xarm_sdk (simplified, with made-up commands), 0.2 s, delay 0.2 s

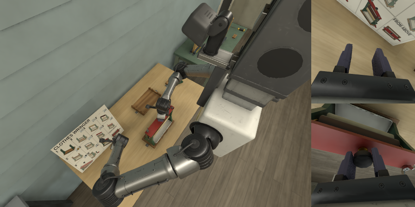R 298 -9 245, -1 -1 -100, 39 -92 0, 36. L 484 300 161, 42 6 -91, 30 -95 8, 44. Base. Camera 120 449 1203, 24 -48 -85, -86 -51 4
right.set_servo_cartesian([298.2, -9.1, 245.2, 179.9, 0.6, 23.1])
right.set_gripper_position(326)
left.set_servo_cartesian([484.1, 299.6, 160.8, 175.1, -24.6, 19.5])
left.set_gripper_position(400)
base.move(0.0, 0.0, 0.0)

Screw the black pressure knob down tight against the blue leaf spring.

right.set_servo_cartesian([300.0, -7.3, 245.1, 179.5, -0.3, -31.2])
right.set_gripper_position(253)
left.set_servo_cartesian([484.9, 300.1, 161.5, 175.1, -24.7, 19.5])
base.move(0.1, 0.0, 0.0)
